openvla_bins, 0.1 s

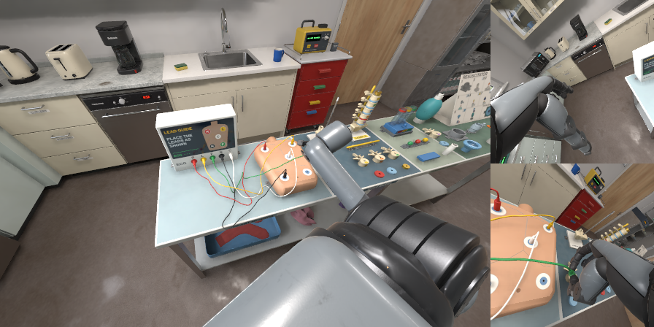R 296 -21 700, 12 68 72, 33 -71 62, 0, tips 15 36 107, 25 58 110, 6 45 64, -14 43 56. L -515 -53 135, 0 68 74, 58 60 -55, 96, tips 17 13 122, 29 -106 123, 6 -107 125, -18 -107 121. Base. Head -36 47. Camera 662, 0 -68 -74

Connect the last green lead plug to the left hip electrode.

130 130 129 130 118 137 0 128 128 128 128 128 128 128 128 128 128 128 128 128 128 128 128 128 128 255 128 128 128 128 128 128 128 128 128 128 128 128 128 128 128 128 128
